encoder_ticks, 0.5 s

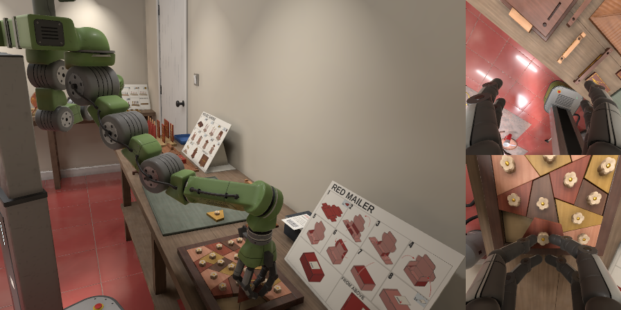R joints 75 46 -3 54 139 121 79, 230 -745 65, 0 2 -100, 96 -26 0, 17, tips 19 -16 146, 18 16 147, -18 10 144, -18 -10 145. L joints 35 -1 83 32 62 -150 137, 459 460 211, 0 0 -100, 34 -94 0, 126, tips 18 74 147, 18 -74 147, -18 -74 147, -18 74 147. Torso joints 746. Base. Camera -303 -1172 640, 68 67 -30, 71 -70 4
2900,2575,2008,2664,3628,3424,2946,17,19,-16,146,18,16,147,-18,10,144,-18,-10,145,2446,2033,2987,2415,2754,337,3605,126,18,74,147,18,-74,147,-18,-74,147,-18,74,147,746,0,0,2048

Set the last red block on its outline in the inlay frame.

2906,2594,1996,2640,3650,3382,2991,2,19,-11,145,18,10,145,-18,9,144,-18,-10,144,2446,2032,2987,2416,2754,337,3605,126,18,74,147,18,-74,147,-18,-74,147,-18,74,147,746,0,0,2048
